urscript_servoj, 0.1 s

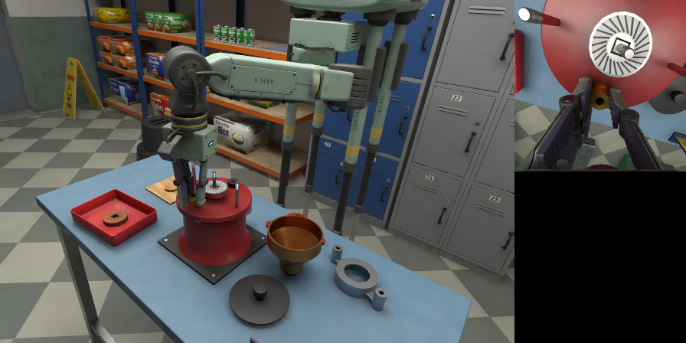R joints -48 100 85 76 82 98 -48, 817 97 157, 0 0 -100, -32 95 0, 19. Torso joints 608. Camera 1177 531 512, -70 -54 -47, -63 78 5
servoj([-0.8355, 1.7400, 1.4759, 1.3270, 1.4304, 1.7039, -0.8303])
rq_move(214)
set_torso([0.608])

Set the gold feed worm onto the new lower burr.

servoj([-0.8350, 1.7415, 1.4749, 1.3254, 1.4282, 1.7058, -0.8298])
rq_move(255)
